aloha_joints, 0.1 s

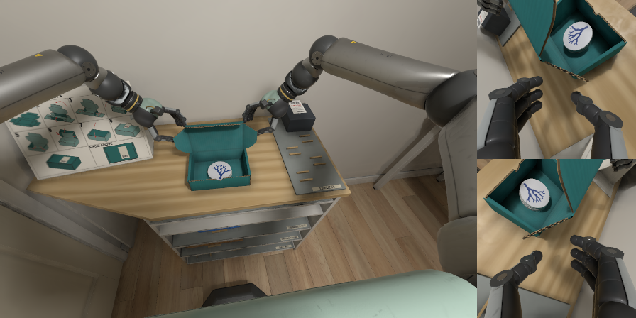R joints 95 40 -96 78 -59 26 95, 662 -146 155, 11 56 -82, 74 50 45, 45, tips 0 -32 145, 23 30 147, 0 31 146, -23 31 147. L joints 97 37 -99 74 -59 30 92, 667 139 157, 8 -56 -82, -72 54 -44, 45, tips 0 32 145, 23 -30 146, 0 -30 146, -23 -31 146. Torso joints 727. Base. Head -8 50. Camera 134 -11 609, 63 -9 -77, -14 -99 0
[1.694, 0.654, -1.736, 1.286, -1.033, 0.528, 1.614, 0.36, 0.000, 0.032, 0.145, 0.023, -0.030, 0.146, 0.000, -0.030, 0.146, -0.023, -0.031, 0.146, 1.661, 0.706, -1.679, 1.353, -1.038, 0.456, 1.656, 0.36, 0.000, -0.032, 0.145, 0.023, 0.030, 0.147, 0.000, 0.031, 0.146, -0.023, 0.031, 0.147, 0.727, 0.000, 0.000, 0.000, -0.141, 0.872]

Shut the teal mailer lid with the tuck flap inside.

[1.684, 0.654, -1.719, 1.295, -1.030, 0.516, 1.652, 0.35, 0.000, 0.033, 0.145, 0.023, -0.030, 0.147, 0.000, -0.030, 0.147, -0.023, -0.031, 0.146, 1.652, 0.703, -1.663, 1.358, -1.038, 0.446, 1.701, 0.36, 0.000, -0.033, 0.145, 0.023, 0.030, 0.147, 0.000, 0.031, 0.146, -0.023, 0.031, 0.147, 0.727, 0.000, 0.000, 0.000, -0.140, 0.871]
